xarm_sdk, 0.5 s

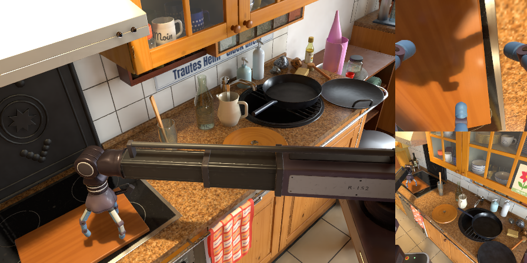R 850 -19 76, 2 12 -99, 2 99 12, 111, tips 0 -66 147, 54 31 147, -54 31 147. Camera 435 591 902, 13 -79 -60, -99 -10 -9
arm.set_servo_cartesian([849.8, -18.9, 75.8, 172.9, 0.8, 178.6])
arm.set_gripper_position(663)
arm.move_thumb(0.0, -65.7, 146.8)
arm.move_index(53.9, 31.2, 146.9)
arm.move_middle(-53.9, 31.3, 146.8)

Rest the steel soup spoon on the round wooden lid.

arm.set_servo_cartesian([766.4, -152.4, 91.0, 159.9, 7.8, 173.8])
arm.set_gripper_position(446)
arm.move_thumb(0.0, -51.2, 146.8)
arm.move_index(35.1, 20.1, 146.8)
arm.move_middle(-35.1, 20.1, 146.8)
